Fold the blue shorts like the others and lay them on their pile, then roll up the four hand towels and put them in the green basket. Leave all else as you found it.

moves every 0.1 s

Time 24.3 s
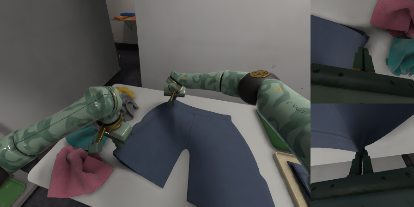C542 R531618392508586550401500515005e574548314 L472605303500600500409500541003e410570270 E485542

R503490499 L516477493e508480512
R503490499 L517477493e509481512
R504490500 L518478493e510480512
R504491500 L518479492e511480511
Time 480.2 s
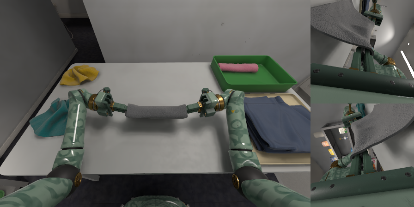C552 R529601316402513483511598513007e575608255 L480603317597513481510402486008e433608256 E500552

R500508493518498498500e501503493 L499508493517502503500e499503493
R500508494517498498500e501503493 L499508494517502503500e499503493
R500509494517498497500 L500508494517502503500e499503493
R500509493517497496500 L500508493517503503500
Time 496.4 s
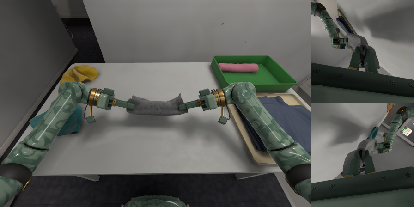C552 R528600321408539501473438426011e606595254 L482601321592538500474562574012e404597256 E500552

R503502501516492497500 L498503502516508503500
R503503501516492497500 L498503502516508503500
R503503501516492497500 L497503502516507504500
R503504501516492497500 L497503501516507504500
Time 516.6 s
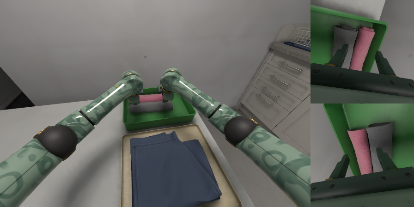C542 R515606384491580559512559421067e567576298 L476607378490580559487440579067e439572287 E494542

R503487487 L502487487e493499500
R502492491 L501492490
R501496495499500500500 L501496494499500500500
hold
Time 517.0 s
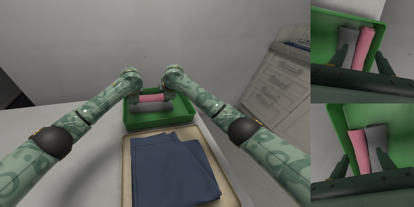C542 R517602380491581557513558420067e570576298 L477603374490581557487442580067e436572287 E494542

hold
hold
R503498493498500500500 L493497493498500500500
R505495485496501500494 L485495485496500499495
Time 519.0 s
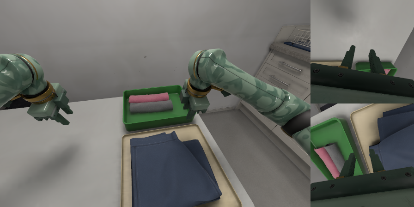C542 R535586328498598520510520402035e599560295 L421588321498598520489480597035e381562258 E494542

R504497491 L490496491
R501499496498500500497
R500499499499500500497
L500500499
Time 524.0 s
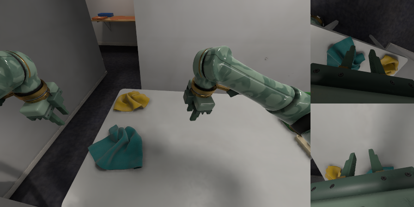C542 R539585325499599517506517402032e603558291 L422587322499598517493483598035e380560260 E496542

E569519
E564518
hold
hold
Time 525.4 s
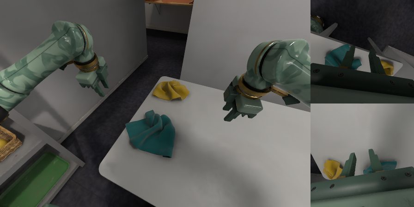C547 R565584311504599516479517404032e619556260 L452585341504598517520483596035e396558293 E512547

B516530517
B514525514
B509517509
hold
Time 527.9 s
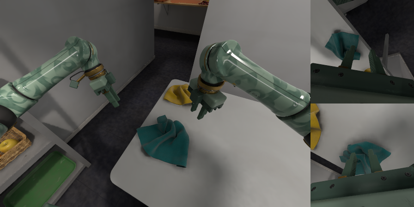C547 R541590317499600502544502410029e597559277 L465595333538591481482527595035e396565293 E512547

R484505506497484499500 L506507495489489494500
R485504507499485500500 L505507495489489496500
R485505507500486501500 L505507495488488499500
R485505508501486500500 L504507496487488500500
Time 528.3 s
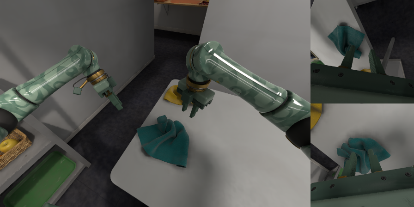C547 R534592321500600499564500423029e590560280 L467598331547584473469544584035e396567291 E512547

R485506508501486500500e485502506 L504507496488488500500
R485505508501486500500 L504507496488488500500
R486505508500487500500 L503507496488488500500
R486505508500487501500 L503506497488488500500
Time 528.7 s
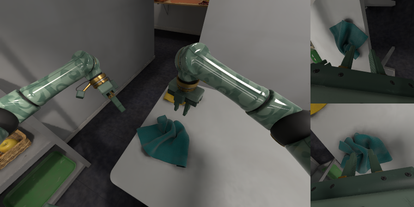C547 R528595324500600499578499438029e582561282 L469601329552579466455559567035e396568291 E512547

R486505508500486501500 L503507497488488500500
R486505508501486500500 L504507497488488500500
R487506508501486500500e485501502 L503507497487487499500
R488505508501486500500 L503506497487487500500
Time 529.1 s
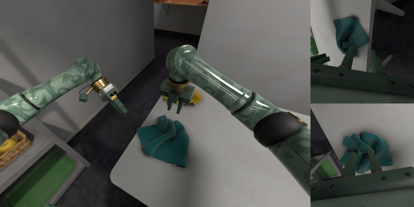C547 R522598328500600499589500455029e575563283 L470604328559572462444569546035e396569290 E512547

R489504507501487500500 L503505497489489500500
R493503503500492500500 L502503498493493500500
hold
hold
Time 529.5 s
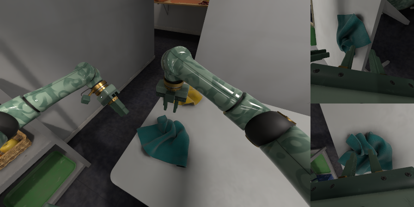C547 R519599330500600499594499467029e571564284 L471606328563568461440574531035e395570289 E512547

hold
R496502502500495501500 L501503499495495500500
R492504505500489501500 L503505498490490500500
R491505505500486500500 L503506497488488500500
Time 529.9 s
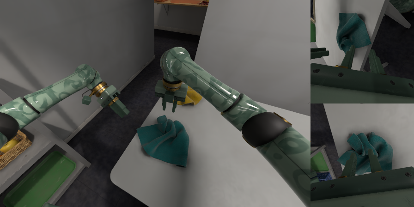C547 R517600331500600499597500474029e568565283 L472607328565565461438575522035e395571289 E512547

R493504505501486500500 L503505498488488500500
R495504504501486500500 L504505498488488500500
R495505502500487500500 L504505498487488500500
R496505501500490500500 L504505497486489501500
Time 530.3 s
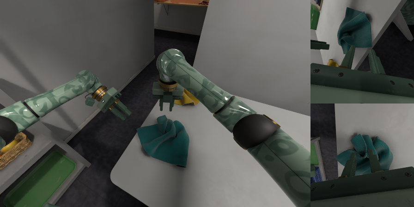C547 R515602333500600499600500495029e563567283 L473610327572558462436577496035e394572287 E512547

R496504501500493500500 L503506496486491503500
R497504501500494500500 L503505496486492504500
R497504501500494500500 L504505497485493504500
R497504501499494500500 L504505497485493504500
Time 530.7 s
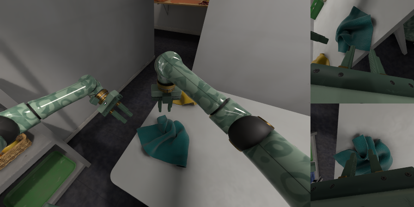C547 R514604334500600499600500505029e561568283 L475612326574553459434569471035e395573288 E512547

R497504501499494500500 L504505497485492504500
R497504501500494500500 L503505497485492504500
R498504500500494500500 L503504497485492504500
R498504500499494500500 L504504497485492504500
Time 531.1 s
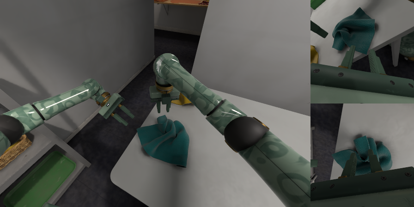C547 R512606335500600498599500514029e558568282 L476615325576548456435556449035e397574288 E512547

R498504501499494500500 L504504497485492503500
R498504501500494500500 L504504497485492503500
R499504500500494500500 L504504497486492504500
R499504500499494500500 L504504497486492504500e503508498
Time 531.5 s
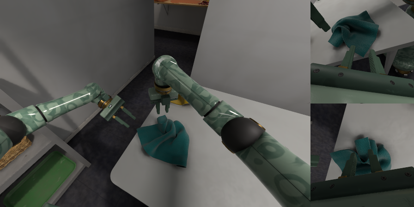C547 R512608335501600497597500523029e557569282 L478616324579542455439539431035e398575288 E512547

R499503500499494500500 L504504498485492504500e505512496
R498503500500494500500 L504505498485492504500e505512496
R499503500500494500500 L505504497485493504500e504510496
R500504500499494500500 L505503497485492504500e503510495
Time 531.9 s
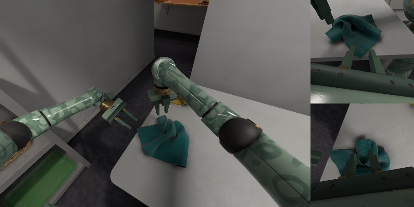C547 R511610335501600496595500532029e555569282 L480618323581537455446518418035e400579287 E512547

R500503500499494500500 L504503498486492503500e503510494
R500502499500496500500 L503503498489494503500e503508495
R500502499500497499500 L503502499492496502500
L502500499496498501500
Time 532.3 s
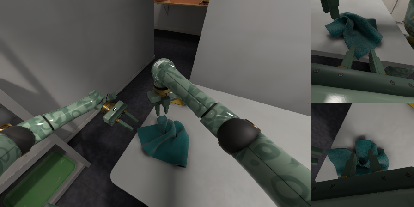C547 R511612335502600495592500538029e554569282 L481620322584533456453501411035e401583285 E512547

hold
hold
hold
R500501501501500501510 L503502499500500500497
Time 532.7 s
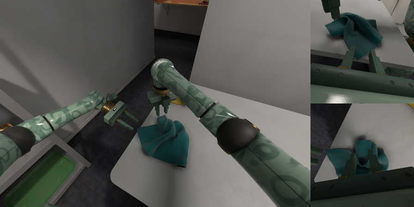C547 R511612335502600495592500539029e554569282 L482620322584533456454500411035e401583285 E512547

R499503503501501501528 L506504499
R499507504501501501500 L509505498
R499509505502501501503 L510506498
R499510503 L508507497
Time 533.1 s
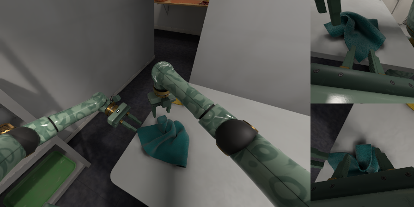C547 R511615337501600497593500537060e553570281 L485623321584533456454500411032e403584285 E512547

R500510501 L507506497
R500512499 L505505497
R500513499 L504504497
R500514499 L503504498
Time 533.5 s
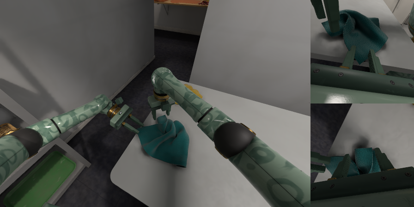C547 R511620337501600497593500537060e552572280 L487625320584533456454500411032e404586285 E512547

R500514500 L503503498
R500511500 L502502499
R500508499 L501501499
L500500499500500500497
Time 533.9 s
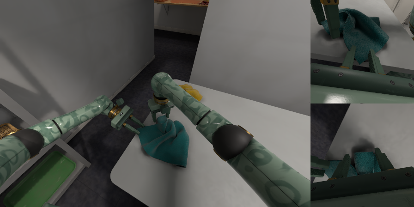C547 R511625337501600497593500537060e552573280 L488626320584533456454500411030e405586285 E512547

L500500499500500500509
hold
hold
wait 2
R500500500500501500489
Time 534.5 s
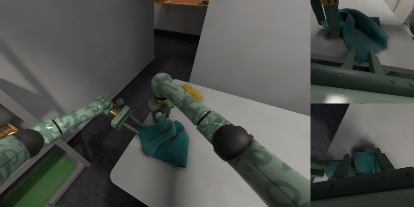C547 R511625337501600497593500537060e552574280 L488626320584533456454500411031e405587285 E512547

hold
R500499500500500500500
R500499499
R500499499500500500490
hold
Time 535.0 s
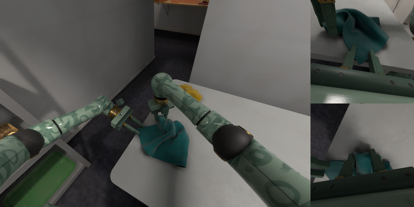C547 R511625337501600497593500537039e552574280 L488626320584533456454500411031e405587285 E512547

R500500500500500500497
hold
R500499499500500500490
hold
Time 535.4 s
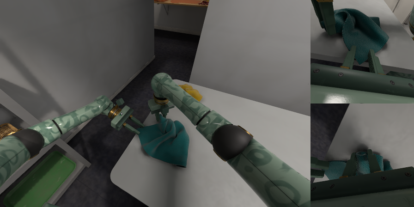C547 R511625337501600497593500537026e552574280 L488626320584533456454500411031e405587285 E512547

hold
hold
R500500500500500500490
hold
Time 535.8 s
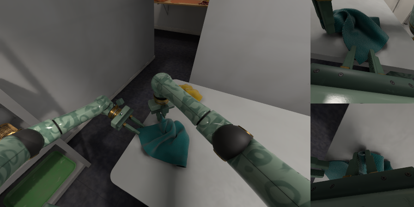C547 R511625338501600497593501537016e552574280 L488626320584533456454500411031e405587285 E512547

R500499500500500500497
hold
R500499499500500500493
R500499499500500500493
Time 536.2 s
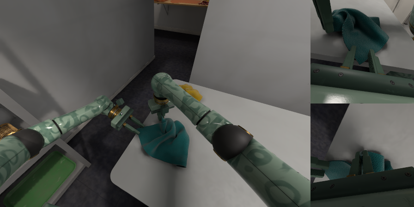C547 R511625337501600497593501537005e552573280 L488626320584533456454500411031e405587285 E512547

hold
hold
hold
R500500500500500500490
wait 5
L500500500
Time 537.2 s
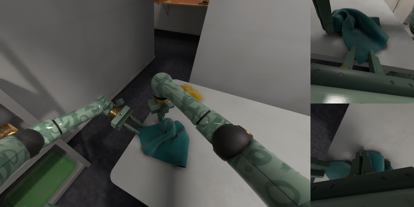C547 R511625338501600497593501537004e551573280 L488626320584533456454500411031e405587285 E512547

L500501500
L500502499
L500502499500500500496
hold
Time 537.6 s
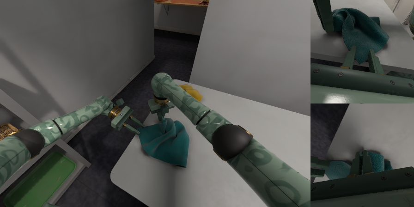C547 R511625338501600497593501537004e551573280 L488626320584532456454500411031e405587285 E512547

L500502499501500500496
hold
hold
hold
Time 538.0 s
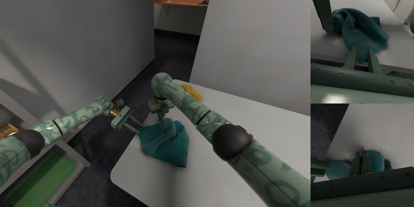C547 R511625338501600497593501537004e551573280 L488626320584532457454501411027e405587285 E512547

hold
hold
L500502500500500501500
hold
hold
L500501499
hold
L500502500
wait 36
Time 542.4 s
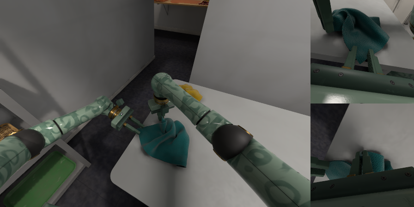C547 R511625338501600497593501537004e551573280 L488626320584532456454500411027e406587285 E512547

L500502499500500501495
hold
hold
hold
L500502499500500500496
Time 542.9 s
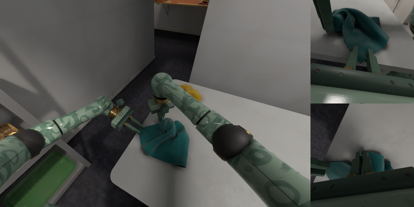C547 R511625338501600497593501537004e551573280 L488626320584532456454500411022e406587285 E512547

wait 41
L500503499
hold
L500502499
hold
hold
hold
hold
hold
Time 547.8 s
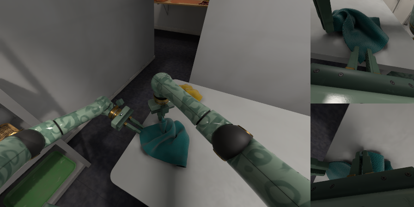C547 R511625338501600497593501537004e551573280 L488626320584531456454500411018e406587285 E512547

L500502499501500501495
hold
L500502500500500501500
hold
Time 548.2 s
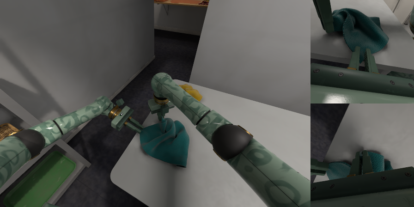C547 R511625338501600497593501537004e551573280 L488626320584532456454500411013e406587285 E512547

L500502499500500501493
L500502499500500501493
hold
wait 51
R501493499500503500500 L499497499502500501500
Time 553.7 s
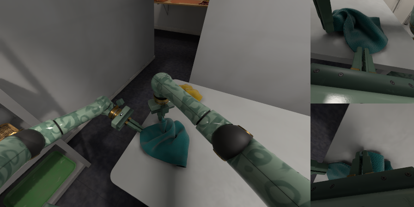C547 R511625338501600497593501537004e551573280 L488626320584532456454500411005e406587285 E512547

R501486499500507499500 L499490499504501501500
R503479499500512499500 L500481500506502501500
R503475499499515499500 L499476500508502501500
R504476499498517500500 L499477500509501501500
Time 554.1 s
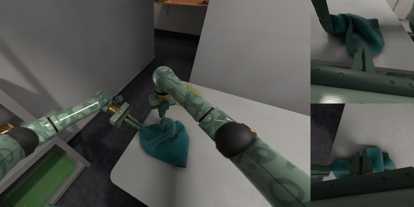C547 R512617337501600496598500522004e553571281 L488620320583537458452507412005e402584285 E512547

R504478498497517500500 L500479500509500500500
R505480498496517500500 L501480500508499499500
R505480498496517501500e508486507 L500480500508499499500
R506481497496517501500 L500481500509499499500
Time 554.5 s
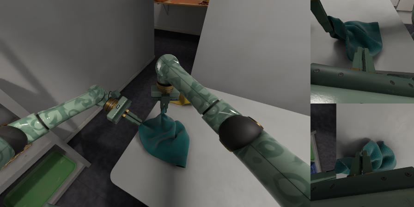C547 R513608337499600491600501497004e556567283 L488611320583542463453518414005e397580284 E512547

R506481497497517501500 L501482500509498499500
R507483498497517500500 L500483500508498499500
R507484498496517500500 L500484500508498499500
R507485498496517501500 L500485500509499499500
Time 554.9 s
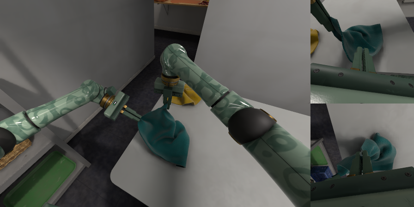C547 R516601336495599487596501472004e560562285 L488604320585545471456530415005e393577282 E512547

R508486498496517501500 L501487499509499499500
R509488497497516501500 L501488500508498499500
R509490497497516501500 L500490500508498499500
R507493498497513501500 L500493499507499499500
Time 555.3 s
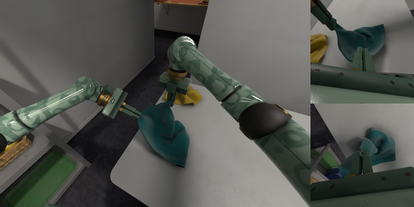C547 R520596335490598485586501450004e566559286 L488599320586547479458541419005e390575280 E512547

R505496499498509500500 L500496499505499499500
R503498499499505500500 L500498499
L500499500500500500500
hold
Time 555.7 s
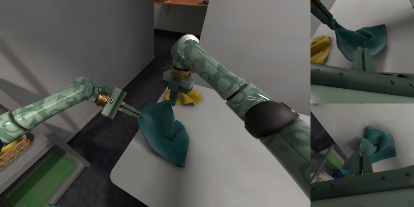C547 R521595334488598483582500442004e568558286 L488598320586547482459544420005e389575279 E512547

hold
hold
R502497498499504501500 L501497499502501500500
R505495496498507502500 L501494499505502500500
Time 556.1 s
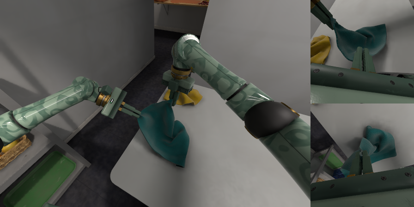C547 R522594334487598483581500441004e569558286 L488598320586547482458545421005e389575280 E512547

R508491495498511504500 L501490500508503500500
R510488493497514505500 L501486500509504500500
R510486492496516506500 L502483500510504500500
R510484492496516506500 L502482501510504500500
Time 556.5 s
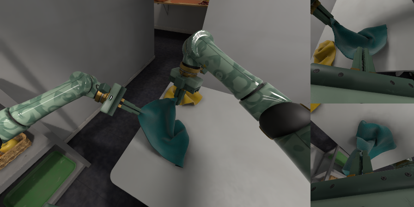C547 R525590332477596483568503427004e578558284 L489592321585550483455555430005e389573281 E512547

R511482493496516506500 L503481501510505500500
R511482493496515506500 L503481501510505500500
R511481493496515506500 L504479502510504500500
R511479492496516506500 L504478502510504500500
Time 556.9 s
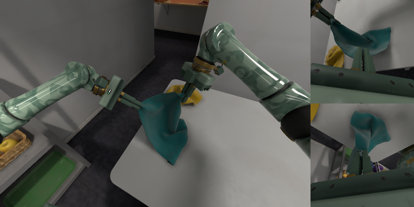C547 R530582329465592484549504413004e589556281 L490584321584552485450564442005e390570283 E512547

R511478493496516506500 L504477502510505500500
R511477493496515506500 L504476502510505500500
R511476493496515506500 L504475503510504499500
R511476493496516506500 L505474503510504499500
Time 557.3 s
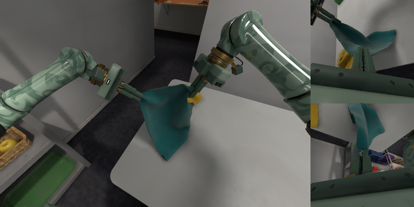C547 R535572325454588489528502404004e599553277 L492574323584554488447572455004e391567287 E512547

R511475493497515507500 L505474502510506499500
R511474493498514508500 L505473502511507499500
R511472494498513509500e518500487 L506471503512509498500
R511469494499512510500 L507469504512510498500
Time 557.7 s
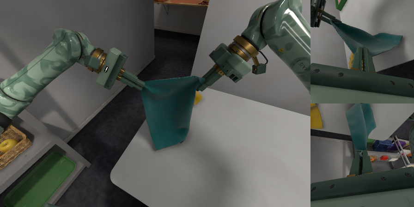C547 R539561323443582497507501400004e607551272 L494563324583554488445579473004e395564292 E512547

R511467494500512511500 L508467505512511498500
R511465493501512511500 L509465505513511497500
R512463493501512511500 L510463506513511497500e521488519
R512463494500512511500 L509464506512510497500e522486518
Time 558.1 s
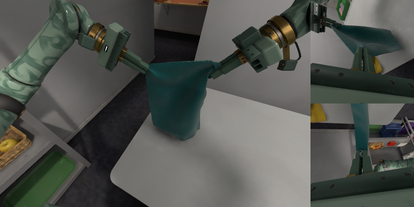C547 R544547320431572509489501401004e615550266 L498548327583553484446584498005e403559300 E512547

R510470496500509509500 L507470505509508498500e518486514
R507478497500506506500 L504479504507505499500
R504488498500504504500 L501489502
R502495499 L499496501501501500500
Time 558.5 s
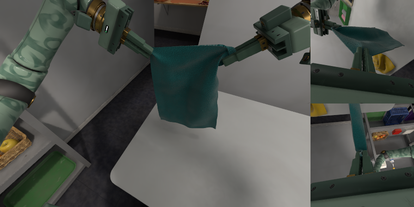C547 R547537318425565516479499402004e618548263 L501538328583553482448585512005e409554304 E512547

L498500501500500500500
hold
hold
hold
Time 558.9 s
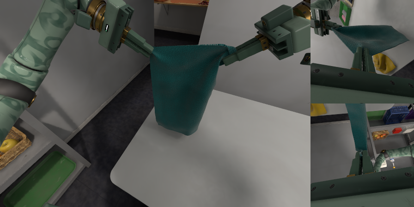C547 R547537318425564516478499402004e618548263 L501538328583553482449585512005e409554305 E512547

hold
hold
hold
hold
